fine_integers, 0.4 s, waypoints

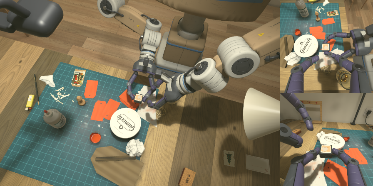R 437 -133 92, 93 7 -36, 8 -100 0, 27, tips 0 -23 146, 0 21 147. L 440 -84 150, -1 -53 -85, -100 -3 3, 41, tips 0 31 146, 0 -27 146. Camera 709 -75 716, -42 -8 -90, -29 96 4
43749,-13335,9212,-25545,-1028,-17530,2731,0,-2293,14595,0,2098,14650,44009,-8441,15040,19383,-18585,5242,4110,0,3053,14579,0,-2717,14599

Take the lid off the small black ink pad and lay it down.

43335,-12067,9230,-25510,-1132,-17481,1179,0,-1319,14271,0,673,14141,43966,-9114,13987,18933,-18909,5600,4840,0,3282,14593,0,-3228,14666
